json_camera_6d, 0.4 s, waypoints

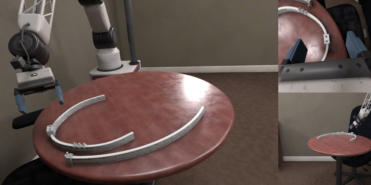R -290 35 562, 33 91 -25, -92 25 -31, 94. Camera 1134, -10 -90 -43
{"arm": {"position": [-0.290, 0.035, 0.562], "rotation": [0.222, -0.335, -0.916, -0.916, 0.250, -0.313], "gripper": 0.094}}

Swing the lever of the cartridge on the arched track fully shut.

{"done": true}
